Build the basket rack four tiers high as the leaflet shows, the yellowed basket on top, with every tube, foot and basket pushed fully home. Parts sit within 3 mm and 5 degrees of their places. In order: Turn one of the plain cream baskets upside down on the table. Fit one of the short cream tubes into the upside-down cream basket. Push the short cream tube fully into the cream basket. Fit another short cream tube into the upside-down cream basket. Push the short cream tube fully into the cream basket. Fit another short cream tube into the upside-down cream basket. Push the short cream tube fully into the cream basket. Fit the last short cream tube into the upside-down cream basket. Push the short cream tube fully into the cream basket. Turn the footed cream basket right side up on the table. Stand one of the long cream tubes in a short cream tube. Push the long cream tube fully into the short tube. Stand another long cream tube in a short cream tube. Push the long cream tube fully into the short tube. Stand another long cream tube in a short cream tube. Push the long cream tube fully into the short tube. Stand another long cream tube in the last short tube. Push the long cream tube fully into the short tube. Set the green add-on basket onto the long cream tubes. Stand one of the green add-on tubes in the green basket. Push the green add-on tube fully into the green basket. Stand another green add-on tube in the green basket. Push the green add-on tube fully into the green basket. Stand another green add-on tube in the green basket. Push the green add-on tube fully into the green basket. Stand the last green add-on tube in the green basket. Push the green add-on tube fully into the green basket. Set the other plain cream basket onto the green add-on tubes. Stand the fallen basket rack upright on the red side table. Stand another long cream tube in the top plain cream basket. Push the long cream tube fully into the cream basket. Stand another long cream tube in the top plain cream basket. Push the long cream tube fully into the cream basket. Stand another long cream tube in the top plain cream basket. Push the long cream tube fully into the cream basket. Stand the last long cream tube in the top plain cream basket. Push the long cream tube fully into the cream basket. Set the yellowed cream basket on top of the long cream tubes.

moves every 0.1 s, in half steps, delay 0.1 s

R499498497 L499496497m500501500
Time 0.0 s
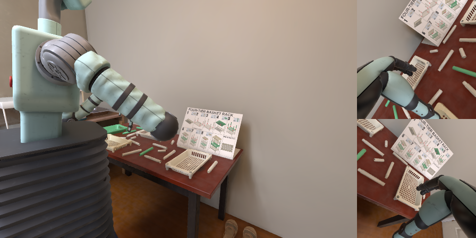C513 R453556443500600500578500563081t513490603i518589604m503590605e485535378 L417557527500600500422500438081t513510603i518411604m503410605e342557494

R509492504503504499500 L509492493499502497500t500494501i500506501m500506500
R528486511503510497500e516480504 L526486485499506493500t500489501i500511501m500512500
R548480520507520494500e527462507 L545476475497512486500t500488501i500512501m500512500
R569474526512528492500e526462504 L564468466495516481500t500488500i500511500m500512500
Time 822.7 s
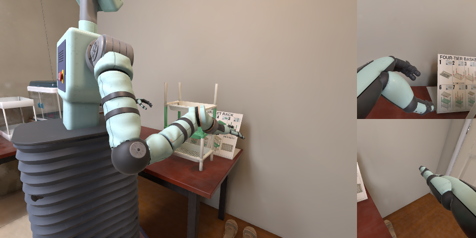C513 R544564427513579560599491490024t547587563i522618584m504629585e467544347 L446552554579555473460513409055t512494605i520427606m506426605e335541516

R496532498e486556518 L498532499e498538504
R498528499501500498500e486556518 L498528499501500498500e498536504
R500518500e492554518 L498518499e497534507
R498502499501500498500e493534517 L499502497501500498500
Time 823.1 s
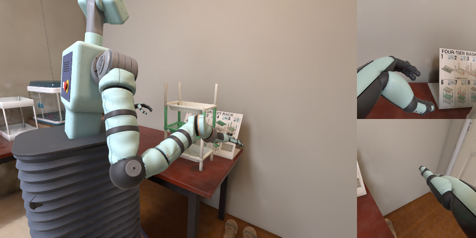C513 R544572427514579560599490490024t547587563i522618584m504629585e464557351 L446560554579554473460513409055t512494605i520427606m506426605e335549516

hold
hold
hold
L498498499
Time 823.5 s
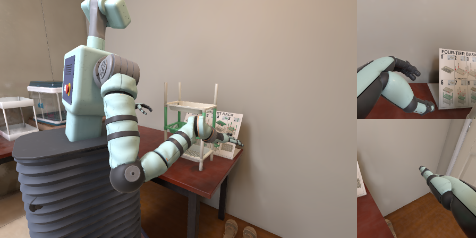C513 R544571427514578560599489490024t547587563i522618584m504629585e463561353 L446560554580554473460514409055t512494605i520427606m506426605e334551517

L498502504
L497512518498494506500
L493524538497488514500
L489538558496482520500
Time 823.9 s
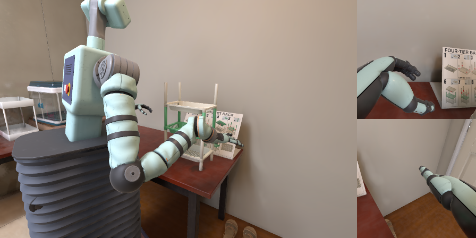C513 R544572427514579560599490490024t547587563i522618584m504629585e463561353 L446562557579556475462511408055t512494605i520427606m506426605e335551517

L485548572494476526500
R500498500 L482548575491472527500
L478546573492472525500
L474544569492472525500
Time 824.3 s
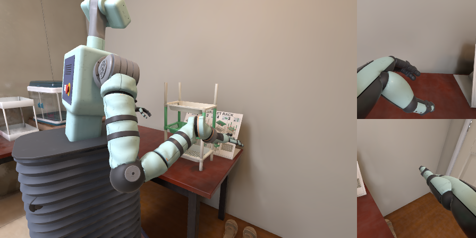C513 R544572427514579560599490490024t547587563i522618584m504629585e463561353 L442573573571569484478500402055t512494605i520427606m506426605e340553521

L471544566491472527500
L468540561489472526500
L468538556490470524500
L468536552490470524500
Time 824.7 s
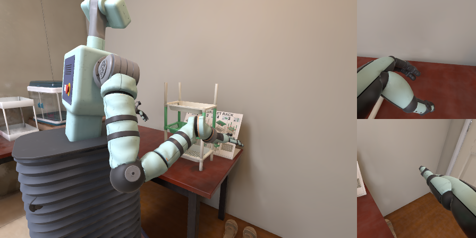C513 R544572427514579560599490490024t547587563i522618584m504629585e463561353 L435583588560580492500490400055t512494605i520427606m506426605e347554525

L466532546490470524500
L464530541490470524500
L463530537490472524500
L463528532490472524500
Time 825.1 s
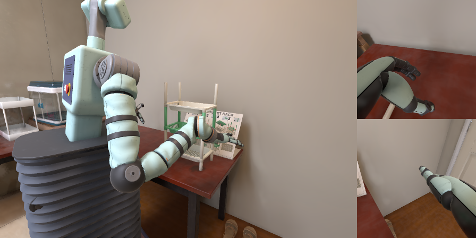C513 R544572427514579560599490490024t547587563i522618584m504629585e463561353 L427591598546588496524484404055t512494605i520427606m506426605e354555528

L463524528488472523500
L463522521487472525500
L465520518487472525500
L464516513489472526500
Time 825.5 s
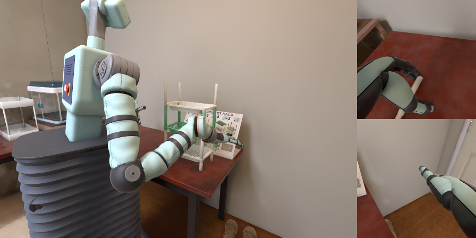C513 R544572427514579560599490490024t547587563i522618584m504629585e463561353 L418598604529596495549481415055t512494605i520427606m506426605e364555532

L466512510489474526500
L466510503489474526500e537492515
L468510500489474528500
L468506498489476528500
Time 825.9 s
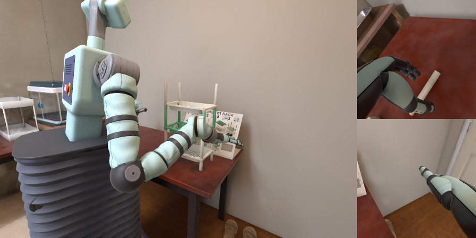C513 R544572427514579560599489490024t547587563i522618584m504629585e463561353 L411601606513599492566485426055t512494605i520427606m506426605e370554534

L473502493489478528500
L476500490489480528500
L479504489489482526500
L482514491492486520500
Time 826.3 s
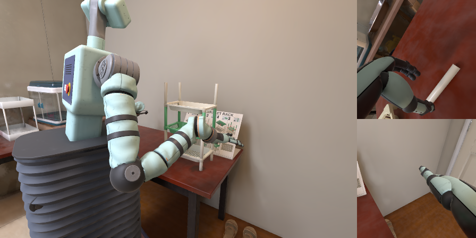C513 R544572427514579560599490490024t547587563i522618584m504629585e463561353 L404603604495598483579493439055t512494605i520427606m506426605e379553537

L488524493496490516500
L492522494498494510500
L495514496498498506500
L499506497
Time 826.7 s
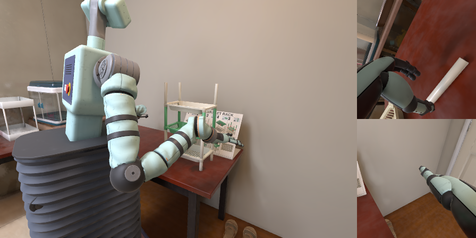C513 R544572427514579560599490490024t547587563i522618584m504629585e463561353 L402608603486597479584500445055t512494605i520427606m506426605e385551538

hold
hold
L499498497t501499500i500498500m500501500
L499508497t501495500i500503500m500505500
L501518498i500502500
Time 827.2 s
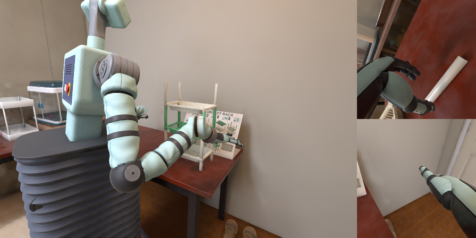C513 R544572427514579560599490490024t547587563i522618584m504629585e463561353 L402609603486597478584500445054t513494605i520427606m506427606e386551538

L501524498t500495500m500505500
L499528497t500496500i500503500m500505500
L501526498t500496500m500505500
L500522500t500496500i500503500m500506500
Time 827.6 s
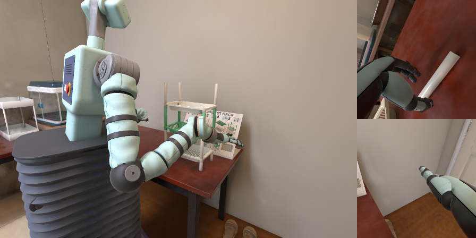C513 R544572427514579560599490490024t547587563i522618584m504629585e463561353 L402615602486597478584500445043t513488605i520430606m506434606e388550539

L498514499t500496500i500504500m500506500
L499506497t500496500i500505500m500506500
Lt500496500i500506500m500506500
Lt500496500i500506500m500506500
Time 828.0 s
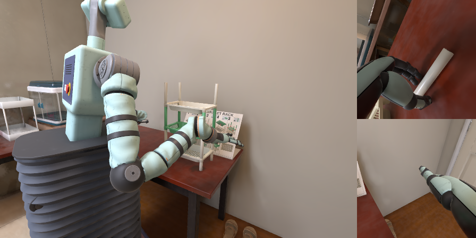C513 R544572427514579560599490490024t547587563i522618584m504629585e463561353 L402619603486597478584500445033t513483605i520435606m506441606e390549540

Lt500496500i500507500m500506500
Lt499496500i500507500m500506500
Lt499495500i500508500m500506500
Lt500495500i500508500m500506500
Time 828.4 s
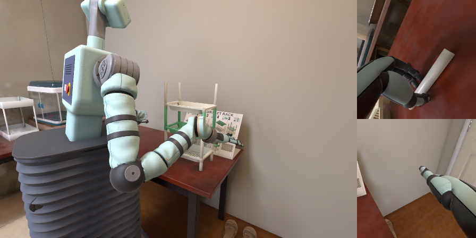C513 R544572427514579560599490490024t547587563i522618584m504629585e463561353 L402619602486597479584500445021t513479605i520442606m506448606e390549540

Lt500495499i500508499m500506499
Lt500500499i500508499m500501499
L498492499i500507500
L498482499t500496499i500501499m499503498
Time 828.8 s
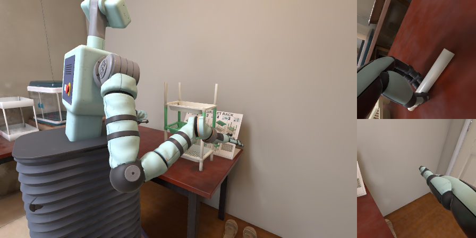C513 R544572427514579560599490490024t547587563i522618584m504629585e463561353 L402619602486597478584500445015t512478604i520451606m506451606e390549540

L499468497t501488498i499502498m499506498
L499458497t502483496i499504497m499508497
L498456499502498501500t502483496i499507498m499508497
L498458499m499509496e488502502
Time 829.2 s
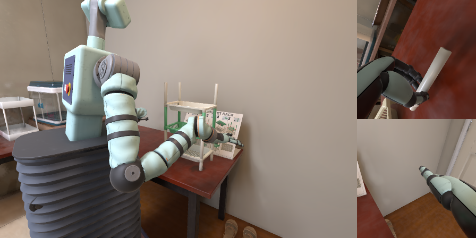C513 R544572427514578560599490490024t547587563i522618584m504629585e463561353 L402612603486597479584500445012t513476604i520451605m505452606e387551538

L499474497500500500500i498508497
Lt501485495
hold
hold
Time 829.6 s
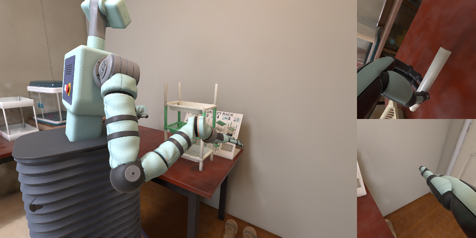C513 R544572427514579560599490490024t547587563i522618584m504629585e463561353 L402608602486597479584500445012t513476605i520451605m505452605e385551538

L498458499
L498426499
L499446497
L499480497
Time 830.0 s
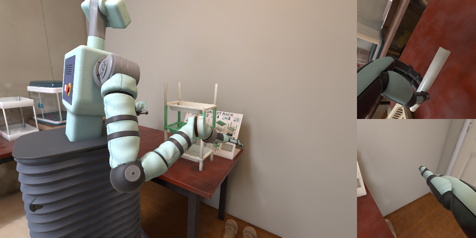C513 R544572427514578560599490490024t547587563i522618584m504629585e463561353 L402599603487597479584500445012t513476604i519451605m505452605e384552537

hold
hold
B501496500
B504485501
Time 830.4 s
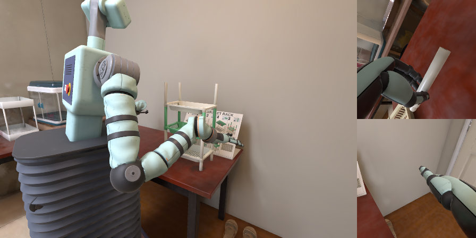C513 R544572427514579560599490490024t547587563i522618584m504629585e463561353 L402598603486597479584500445012t513476604i519451605m505452605e385552537

B508470501
Lt500484495i499507498 B511457501
B513452502
B513453502
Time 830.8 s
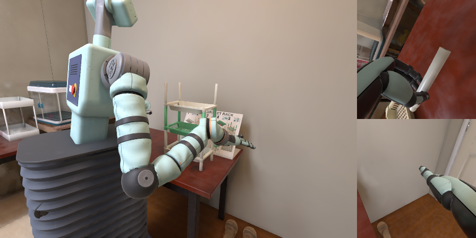C513 R556572418514579560599490491024t547587563i522618584m504629585e473561345 L413598593486597479584500446012t513476604i520451605m505452605e394553529

B511461502
B507474501
hold
hold
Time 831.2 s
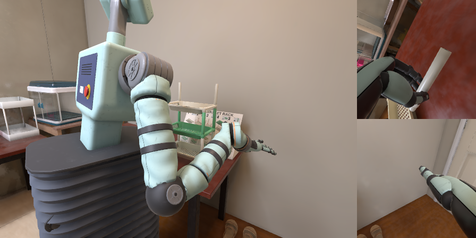C513 R570572409513578561599490491024t547587563i522618584m504629585e487561336 L426597584486597479584501446012t512476604i520451605m505452605e407552519

hold
hold
hold
hold
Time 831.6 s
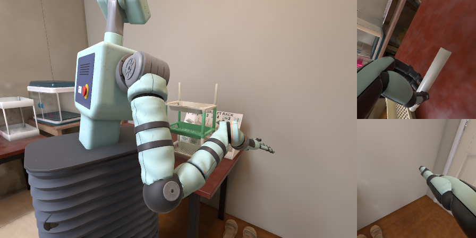C513 R568572410514579560599489491024t547587563i522618584m504629585e487561335 L424598585486597479584500446012t512476604i520451605m505452605e408552519

hold
hold
hold
Lt499485495
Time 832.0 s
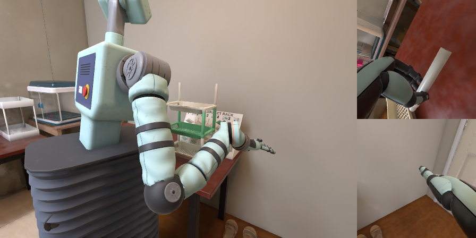C513 R568572410514579560599489491024t547587563i522618584m504629585e487561335 L425598585486597479584500446012t512476604i520451605m505452605e408552519

B499501500
B492507500
B481516500
B474522500
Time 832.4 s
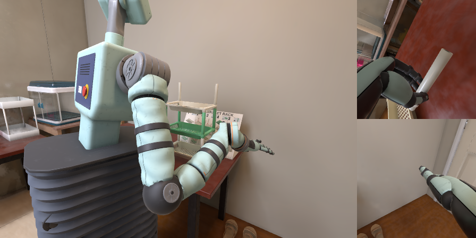C513 R567573410513579560599490491024t547587563i522618584m504629585e486561336 L423598585485597479584501446012t511476604i520452605m505452605e406552519

B476520500
B485512500
hold
Lt502484496
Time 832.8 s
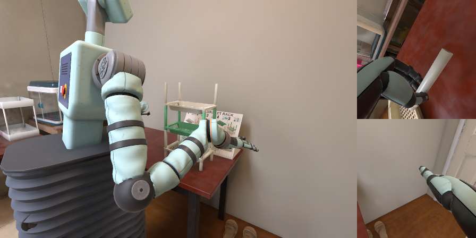C513 R552570410515578560599488491024t547587563i522618584m504629585e473561336 L408598585487597479584499446012t511476604i520452605m505452605e394552519

hold
hold
hold
hold
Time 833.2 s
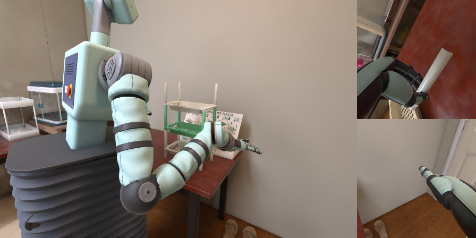C513 R555572410514579560599490491024t547587563i522618584m504629585e474561336 L411598585486597479584500446012t512476605i520452605m505452605e394552519

hold
hold
hold
L500494500
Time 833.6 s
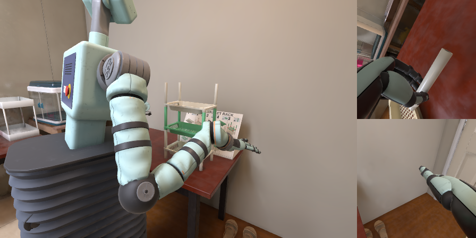C513 R555572410514579560599490491024t547587563i522618584m504629585e473561336 L411598585486597479584500446012t512476605i520452605m505452605e394552519

L504480510504506502500
L512460524507512505500
L521438537511518509500
L530422547515524511500
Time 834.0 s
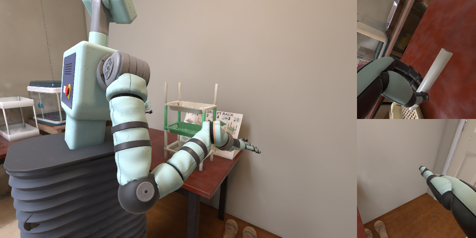C513 R554572410514579560599489491024t547587563i522618584m504629585e473561336 L413590590481597485579506439012t512476605i520452605m505452605e395549522

L533416551518526509500
L533416551519526512500
L537414546519526512500e508456534
L539414542519526512500e506456533
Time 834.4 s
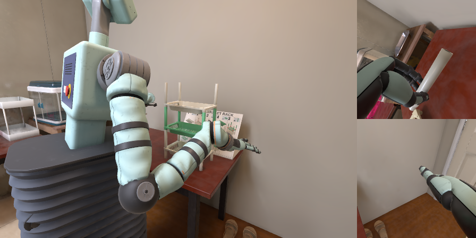C513 R554572410514579560599490491024t547587563i522618584m504629585e473561336 L420574601472596501566520428012t512476605i520452605m505452605e397543527

L540414538519526512500e510458528
L543412537519526512500e513458525
L543410533521526513500e512458522
L545410527523524514500e511458520
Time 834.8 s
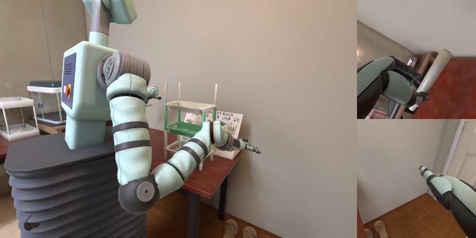C513 R554572410514579560599490491024t547587563i522618584m504629585e473561336 L429555611464591520548537420012t512476605i520452605m505452605e399534534

L547410524523524514500
L545412521522524515500
L544410518522524515500
L547410513524524516500
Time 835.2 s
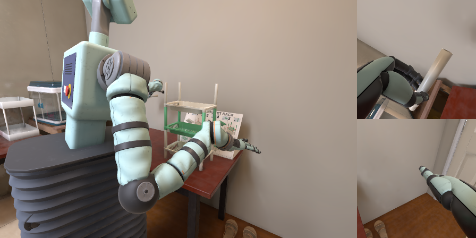C513 R554572410514579560599490491024t547587563i522618584m504629585e473561336 L440536617459581542528555421012t512476605i520452605m505452605e402525538

L546408508524522514500
L548408505524522514500e512456512
L548408500525522517500e511456511
L547410496527520518500e511460509
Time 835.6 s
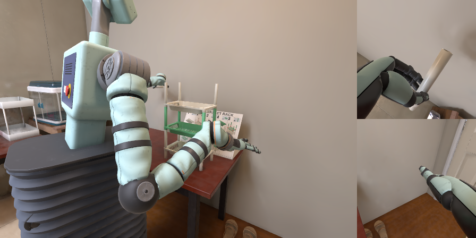C513 R554572410514579560599489491024t547587563i522618584m504629585e473561336 L451515620459567562507570429012t512476605i520452605m505452605e404516541

L547410491527520518500
L547410487525518517500
L546412482527518518500
L548414479529518519500
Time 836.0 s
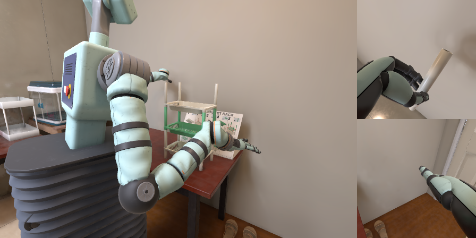C513 R554572410514579560599490491024t547587563i522618584m504629585e473561336 L462495619461547579488583445012t512476605i520452605m505452605e407508542

L546416473529516519500
L543418468529514519500e513464501
L543420464530514517500e511462500
L545422460530514517500e513466499
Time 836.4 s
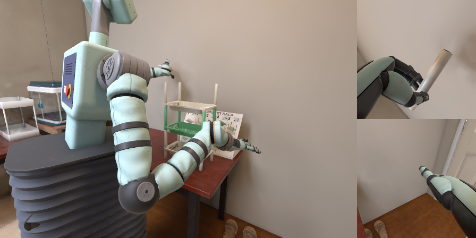C513 R554572410514579560599490491024t547587563i522618584m504629585e473561336 L473476613465522591470589467012t512476605i520452605m505452605e409500543

L542426457531512519500e512470498
L541428454532512517500e510472498
L538430449532510517500e510472498
L538434444532510517500e510472498
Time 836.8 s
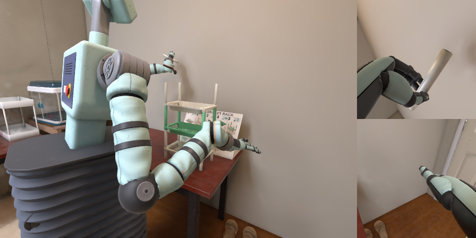C513 R554572410514579560599490491024t547587563i522618584m504629585e473561336 L483460604473496596455589491012t512476605i520452605m505452605e411493542

L537438442533508516500e510474496
L534442438534506516500e509474495
L533446436534506516500
R498496499 L531448435535506515500
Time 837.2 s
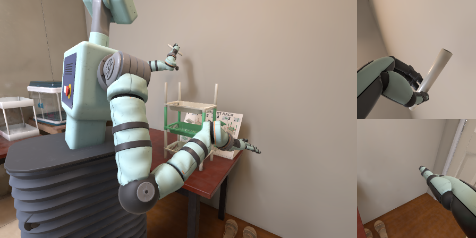C513 R554572410514578560599490491024t547587563i522618584m504629585e473561336 L492446590480468593444581516012t512476605i520452605m505452605e413487542

R497494503504494495500 L530454432535506515500
R493488506508488490500 L529458430535504515500
R490482509514482486500 L528462427536502513500e512474492
R490478513518476483500 L526466426536502513500
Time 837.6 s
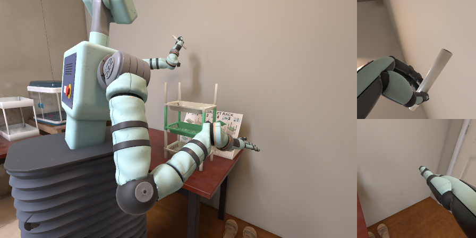C513 R554570411514575565599485497024t547587563i522618584m504629585e473560334 L500436575488443581437568537012t512476605i520452605m505452605e415482541

R490478513518474482500 L525472424534502512500
R490480513517474481500 L523476429533500509500
R493488506512484488500 L510484459522500505500
L501494487
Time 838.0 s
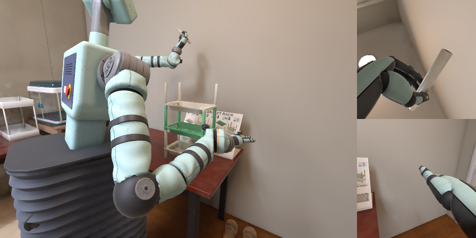C513 R552566415510565575595471512024t547587563i522618584m504629585e474554326 L506430559493424565432551552012t512476605i520452605m505452605e417477539

R497496501
hold
hold
L496496498
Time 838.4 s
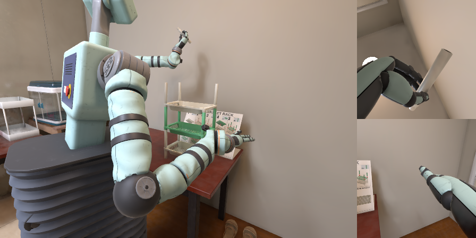C513 R552566415510564576595471512024t547587563i522618584m504629585e475553325 L506430559494423564432550553012t512476605i520452605m505452605e417477539

hold
L494496498
hold
L496496500
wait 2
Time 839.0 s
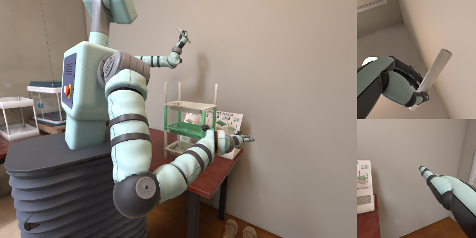C513 R552566415510564576595471512024t547587563i522618584m504629585e475553325 L505430558494423564432550553012t512476605i520452605m505452605e417477539

R493488506508488490500 L507492466516498504500
R490480513514476482500 L517488431531498509500e510480491
R489478515515474478500 L518488419537498509500e511474489
R489478515517474479500 L518492421538498507500e511480489
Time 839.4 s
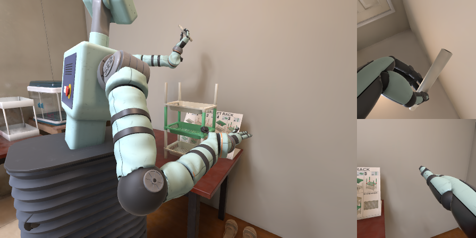C513 R550563417506558581590461521024t547587563i522618584m504629585e478548321 L508428549496415552430539559012t512476605i520452605m505452605e418475538

R489476515517472479500 L516498424536498506500e515484489
R489476515515474478500 L515504426536498506500e514482488
R489478515515474478500e538468496 L515508426539496505500e514482488
R489476515515472478500e564450512 L513510427538496503500e514482486
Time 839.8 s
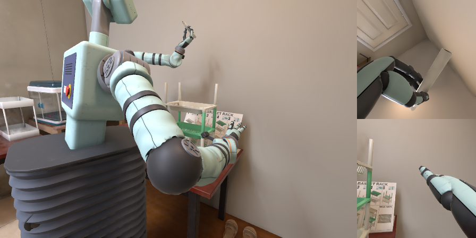C513 R548559421499547588577444531024t547587563i522618584m504629585e493533315 L513429531500403526427517566012t512476605i520452605m505452605e420470536

R489478517514472477500 L510512428538496503500
R494476515514474477500 L511518431538496503500
R491476516514472477500 L510522433538496503500
R489476517514472477500 L508524434537496500500
